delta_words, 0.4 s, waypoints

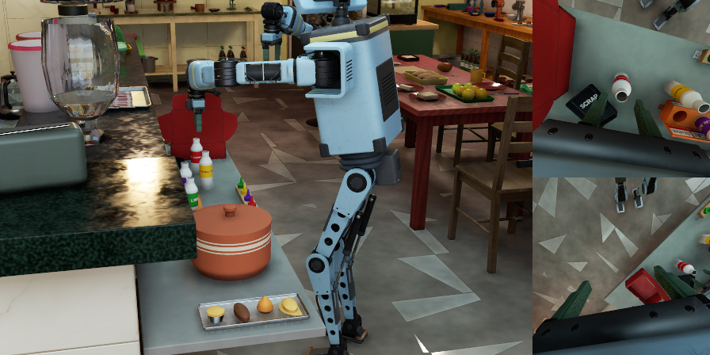R 24 497 2901, 0 100 0, -39 -1 -92, 110. L -274 723 2683, 0 100 -1, 21 -1 -98, 48. Base. Camera 917, 0 33 94, 100 0 0

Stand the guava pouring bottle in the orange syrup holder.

R right 0 L down 3 tipaway 0 B500500500
